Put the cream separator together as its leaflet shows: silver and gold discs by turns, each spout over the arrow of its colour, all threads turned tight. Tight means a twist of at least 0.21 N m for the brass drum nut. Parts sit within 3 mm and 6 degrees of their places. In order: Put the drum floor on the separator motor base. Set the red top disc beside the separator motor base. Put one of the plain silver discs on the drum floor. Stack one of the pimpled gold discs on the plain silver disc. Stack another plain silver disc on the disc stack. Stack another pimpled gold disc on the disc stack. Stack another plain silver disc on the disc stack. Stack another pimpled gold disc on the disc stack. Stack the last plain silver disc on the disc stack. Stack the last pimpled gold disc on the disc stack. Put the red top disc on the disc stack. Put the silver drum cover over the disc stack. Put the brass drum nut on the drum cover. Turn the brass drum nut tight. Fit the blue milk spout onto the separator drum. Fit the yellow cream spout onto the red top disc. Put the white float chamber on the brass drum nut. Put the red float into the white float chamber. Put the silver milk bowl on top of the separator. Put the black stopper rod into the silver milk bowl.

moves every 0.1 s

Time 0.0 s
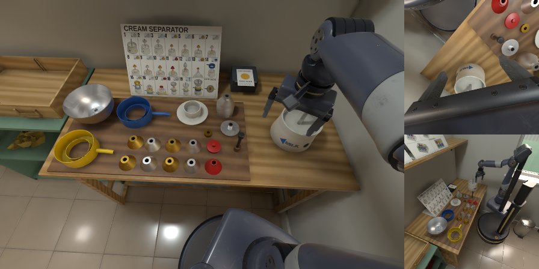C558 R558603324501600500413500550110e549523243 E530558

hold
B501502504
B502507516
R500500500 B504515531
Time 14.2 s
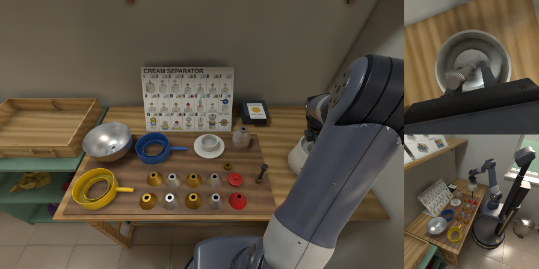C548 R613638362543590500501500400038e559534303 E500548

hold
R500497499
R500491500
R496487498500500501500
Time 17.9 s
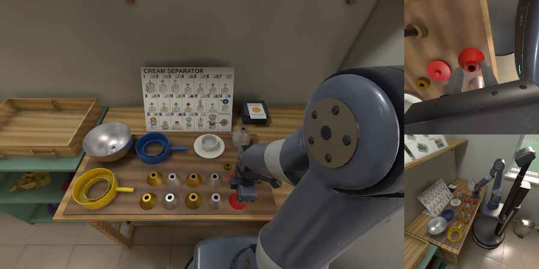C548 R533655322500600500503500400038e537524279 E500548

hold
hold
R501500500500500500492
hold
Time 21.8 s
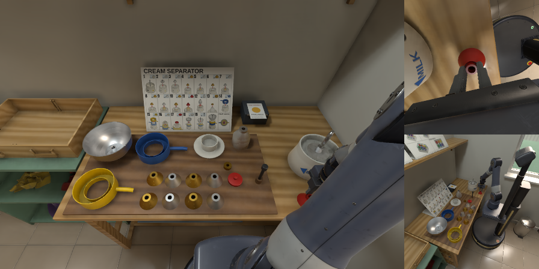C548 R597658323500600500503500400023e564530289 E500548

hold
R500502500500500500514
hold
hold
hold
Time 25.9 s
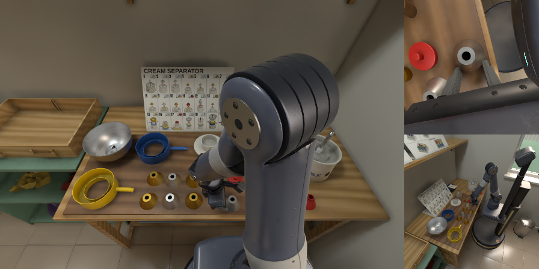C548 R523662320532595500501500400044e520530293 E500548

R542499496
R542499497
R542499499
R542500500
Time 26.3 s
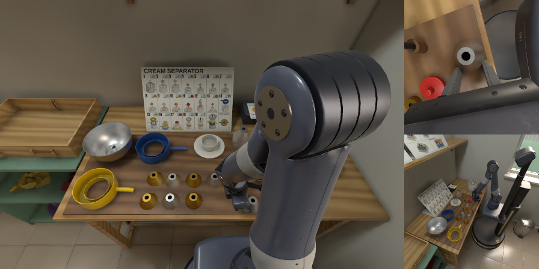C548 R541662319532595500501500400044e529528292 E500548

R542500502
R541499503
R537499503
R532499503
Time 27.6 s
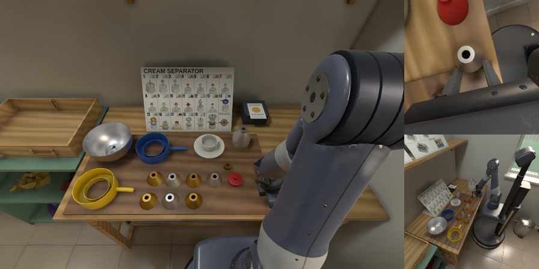C548 R566662322533594500501500400044e543528294 E500548

hold
hold
hold
hold
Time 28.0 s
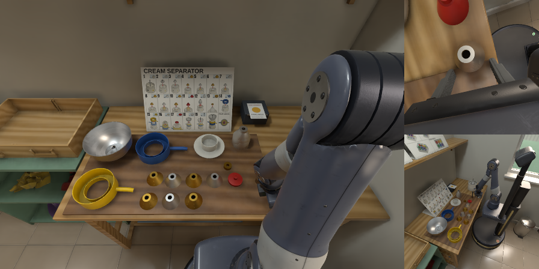C548 R566662322533594501501501400074e543528293 E500548

hold
R504499500
R509499500
R514500500
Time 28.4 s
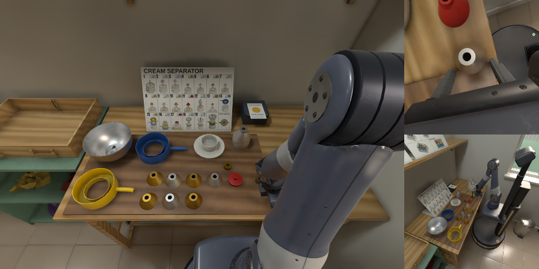C548 R568662322533594501501501400074e544528293 E500548

R518502500500500499500
R516504500
R508507500
R502506499
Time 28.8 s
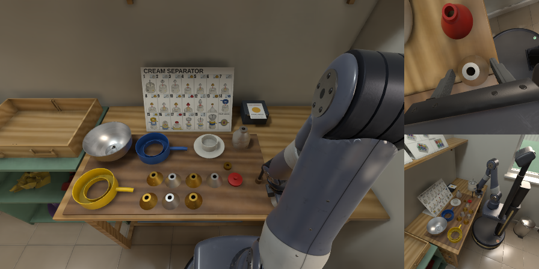C548 R573664322533594501501500400074e547529296 E500548

hold
hold
R500500500
R500500500500500500494
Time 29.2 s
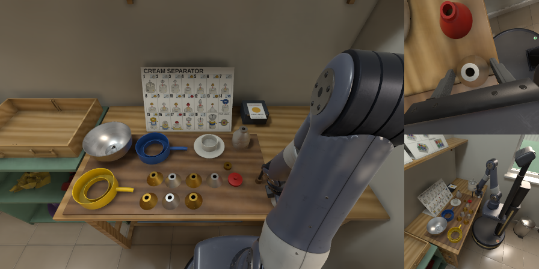C548 R573665322534594501501500400074e547530297 E500548

hold
hold
R500500500500500500494
hold
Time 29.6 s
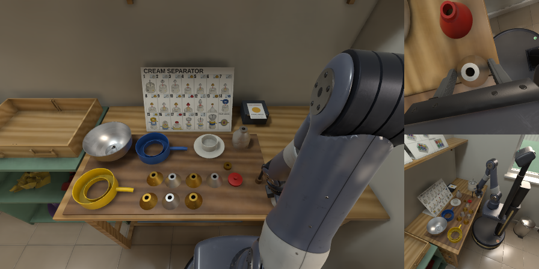C548 R573665322534594501501500400066e547530297 E500548

hold
hold
R500500500500500500494
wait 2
R501493500
R501484500
R503472502500500499500
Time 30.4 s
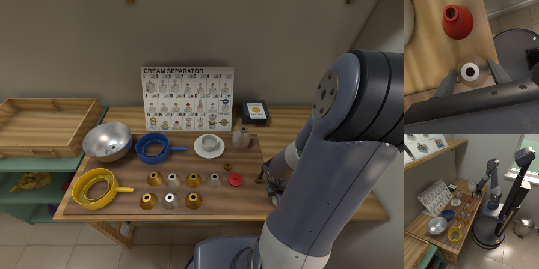C548 R573662322534594501501500400066e546528293 E500548

R506461505
R511454510500500499500
R517452516500500498500
R522455522500500497500
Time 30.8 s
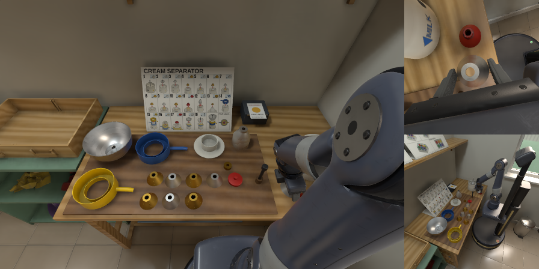C548 R578643326536593501502501400066e542523275 E500548

R527459526500500497500
R530463528500501496500
R532465530500500496500
R533465531500500496500
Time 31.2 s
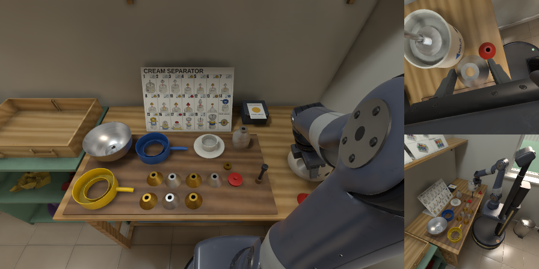C548 R590626338540592501501500400066e543523274 E500548

R533465531500500495500
R532466531500500495500
R532467531500500496500
R532470530500500496500
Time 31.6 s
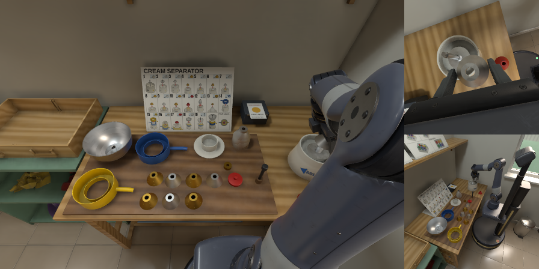C548 R604611352545589500501500400066e547525281 E500548

R529477527500500496500
R523491522500500496500
R516506515
R509520508
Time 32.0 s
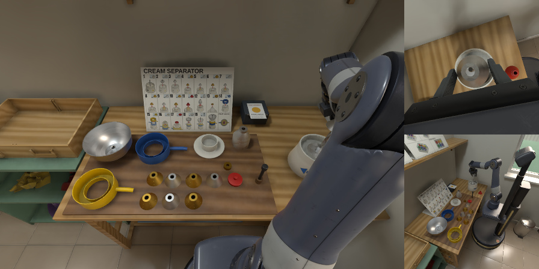C548 R613606361549587500501499400066e551528290 E500548

R503528503501500499500
R500525500
R500517499
R500509499
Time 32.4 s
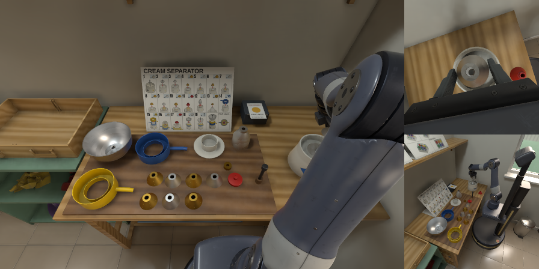C548 R614616362550587501501500400066e553529294 E500548

hold
hold
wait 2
R499501500
R498504501
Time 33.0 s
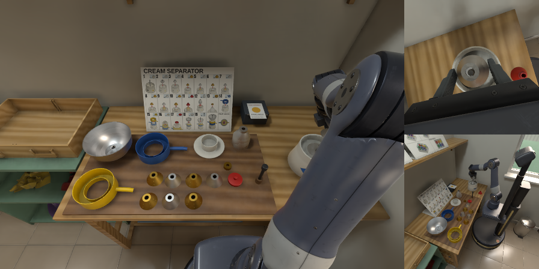C548 R614617362550587501501500400066e553529294 E500548

R499509501
R500514500
R500521499
R500526499
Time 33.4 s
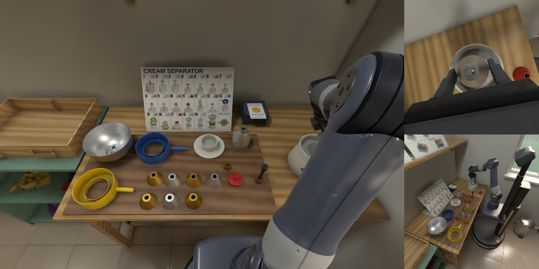C548 R614624363550587501501500400066e555531297 E500548

R500529499
R500527499
R499523499
R499516499
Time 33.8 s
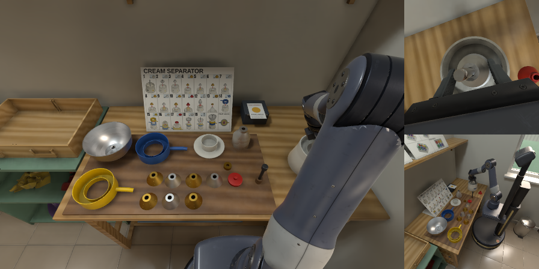C548 R614635363550587500501500400066e557534302 E500548

R500510499
R500506499
R500503500
hold
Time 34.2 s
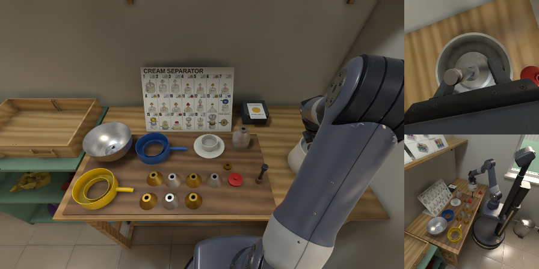C548 R614639363550587501501500400066e558535304 E500548

hold
R500499499
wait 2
R500500499500500500510
hold
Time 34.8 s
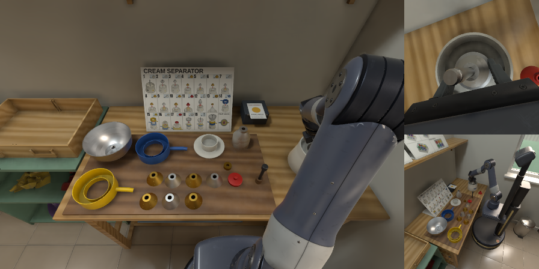C548 R614639362550587501501500400070e558535304 E500548

R500499500
R500499500
R500496500
R500491499
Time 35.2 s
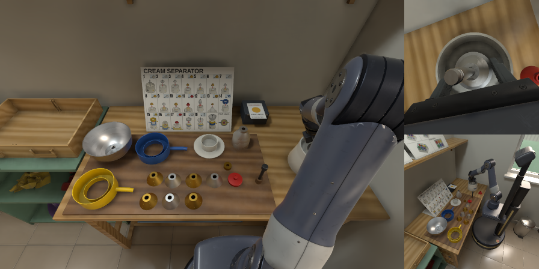C548 R614638363550587501501500400076e558534304 E500548

R496484498
R489480496
R476481493500500501494
R463487488500500502500
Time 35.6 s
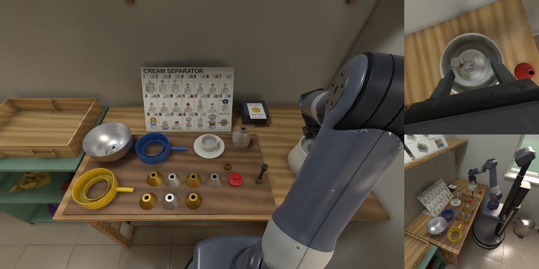C548 R609631361550587501501500400074e553531298 E500548

R454494485500500502500
R449499484500500502494
R448503484499500503500
R448504484499500503494
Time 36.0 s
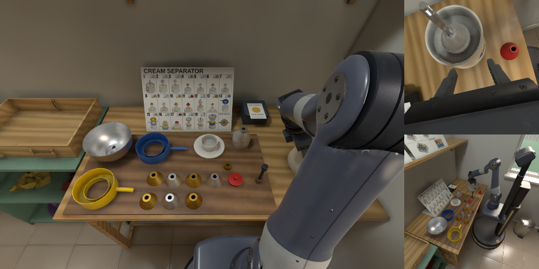C548 R588630354547588501501500400064e545527290 E500548

R448505484500500503500
R448505483500500503494
R449505483
R448505484500500503494
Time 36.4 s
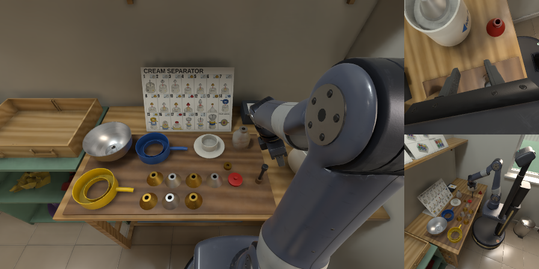C548 R566632347544590501501500400052e539525284 E500548

R448505484
R448505484499501503500
R448505484499501503500
R447505484500500503500
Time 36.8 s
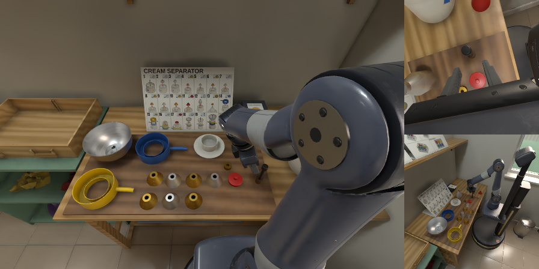C548 R543634340542591501501500400046e534524280 E500548

R448505483500500503500
R449505483499500503500
R447505484499500503500
R448505484500500503500
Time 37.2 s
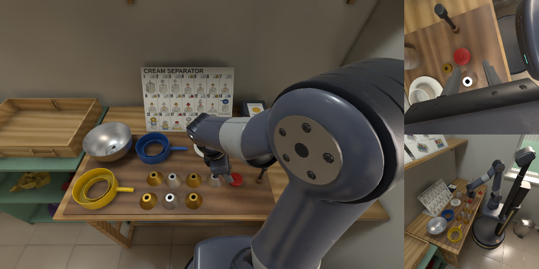C548 R521636333539592501502500400046e529525280 E500548

R447506484500501504500
R448506484
R450509484500500503500
R451514485500500503500
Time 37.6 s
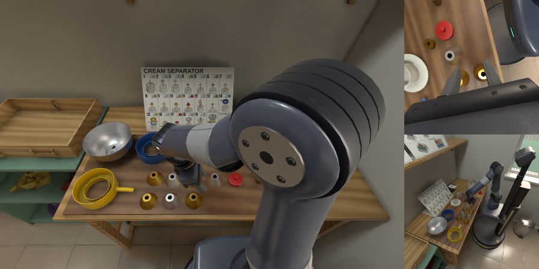C548 R499639326535593501501501400046e521527282 E500548

R459521488
R469528491499500502500
R481528494
R492521497
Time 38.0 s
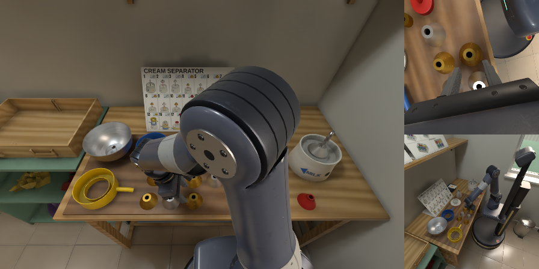C548 R485649322534594500501500400046e509531287 E500548

R498512499
R500505500
R501501500
hold
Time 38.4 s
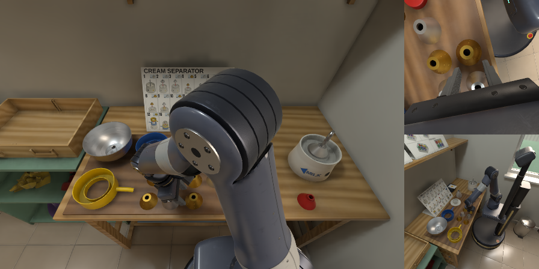C548 R485653322533594500501500400046e507533289 E500548

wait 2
R503506501
R504513502
R503519502
R503521501
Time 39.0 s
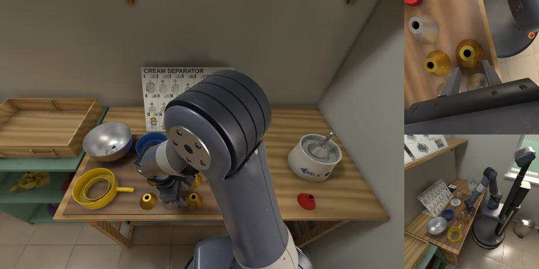C548 R485658322533594500501500400046e504535292 E500548

R509515499
R517507497
R527501495
R537500494500500501497
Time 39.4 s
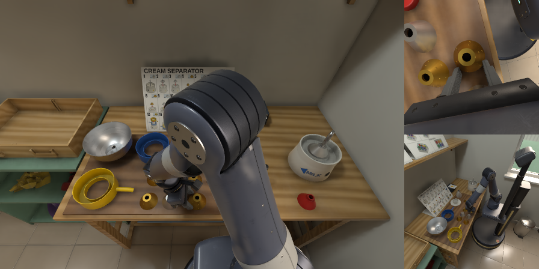C548 R492662321533594501501500400046e505535293 E500548

R541500494500500500497
R542499494
R543499495500500500500
R544499496
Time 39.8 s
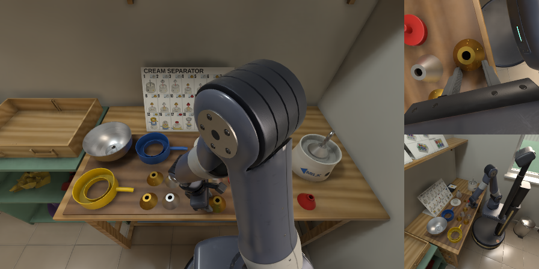C548 R510662319532595500501500400043e514531292 E500548

R544499497
R542499499
R542499500
R543499500
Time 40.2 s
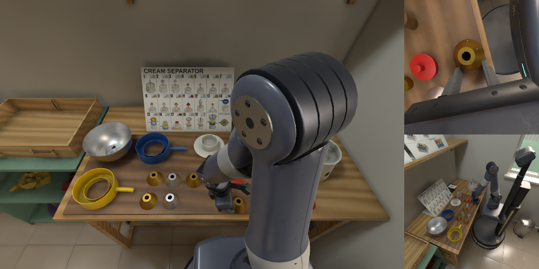C548 R528662319532595500501500400043e524529292 E500548

R543499501
R543500502
R543500503
R543501504
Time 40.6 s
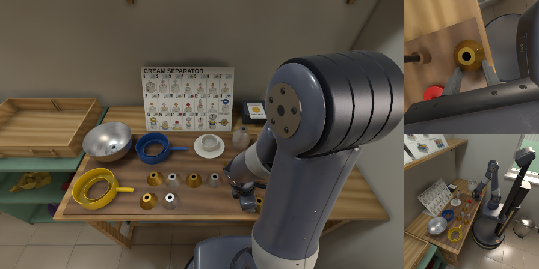C548 R547662319532595500501500400043e533528292 E500548

R537500504
R530499504
R523499504501500500500
R518500503
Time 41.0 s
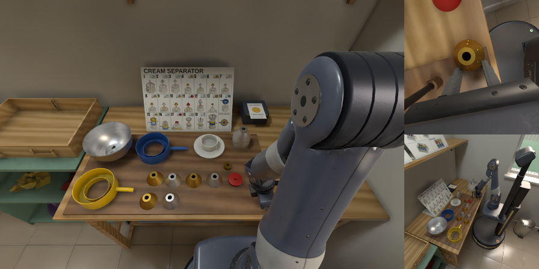C548 R560662321532595500501500400043e540528293 E500548

R515500502
R512500502
R507500501
hold
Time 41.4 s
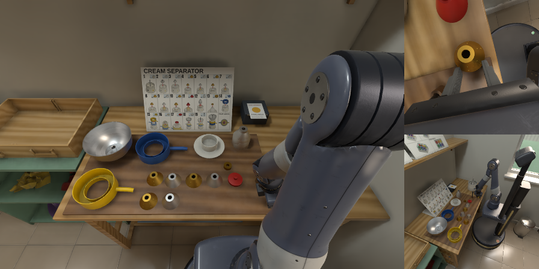C548 R565662322532595501501500400043e543528293 E500548

hold
R500500500500500500531
hold
hold
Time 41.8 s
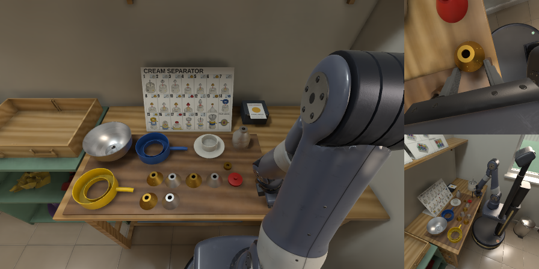C548 R565662322532595501501500400054e542528293 E500548

hold
hold
hold
R502499500
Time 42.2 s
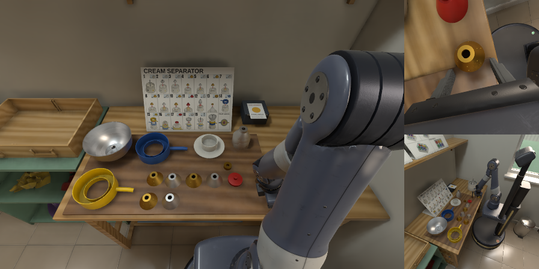C548 R565662322532595501501500400074e542528293 E500548

R506499500
R512500500
R517501500
R518503500
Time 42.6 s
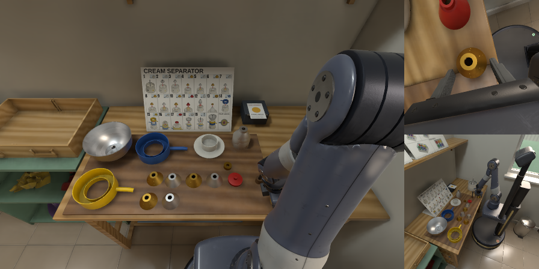C548 R569662322532595501501500400074e545528293 E500548

R512506499
R504507499
R500505499
R500502500
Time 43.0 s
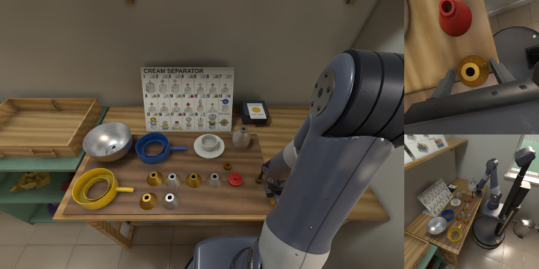C548 R572665322532595500501500400074e547529297 E500548

hold
R500499500500500500494
hold
R500500500500500500494
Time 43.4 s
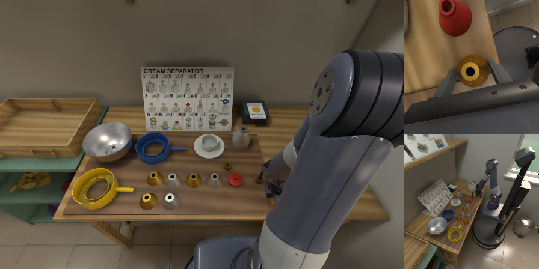C548 R572665322532595500501500400068e547529297 E500548

hold
R500500500500500500494
hold
R501500500500500500494
hold
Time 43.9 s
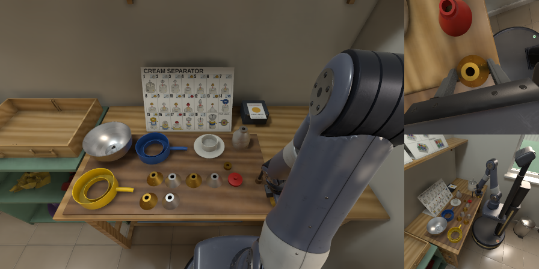C548 R572665322532595500501500400064e547530297 E500548

hold
hold
R500493500
R501484500
R503471502500500499500
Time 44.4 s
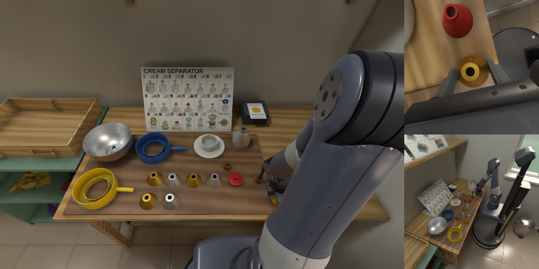C548 R572660322532595500501500400064e546528293 E500548

R506460505
R511453511500500499500
R517453516500500498500
R523456521500500497500
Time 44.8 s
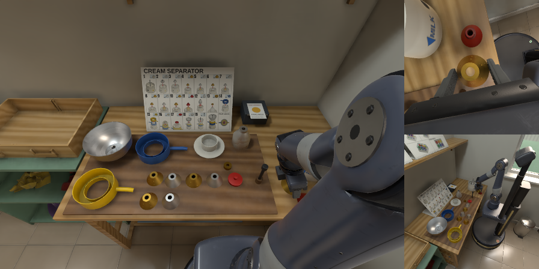C548 R578640327535594501501500400064e542524275 E500548

R528458526500500496500
R531462529500500496500
R532466530500500495500
R533466530500500495500
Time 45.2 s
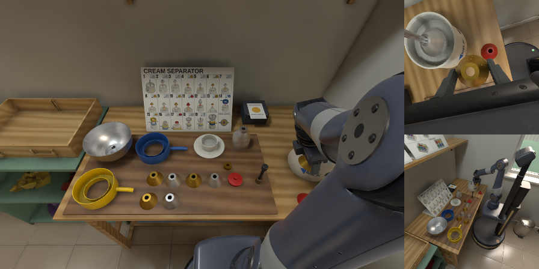C548 R591624340540592500501500400064e543523274 E500548

R532466530500500495500
R533465531500500495500
R533467531500500495500
R532471530501500496500
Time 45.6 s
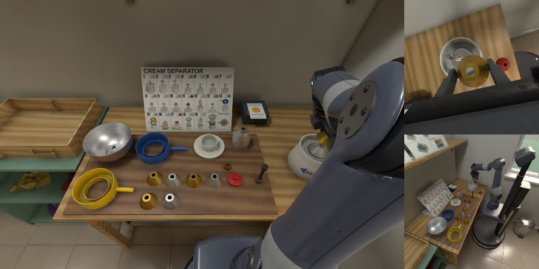C548 R605609353546589500501500400064e547525281 E500548

R530477528501500496500
R524491522500500496500
R517506515
R509520508
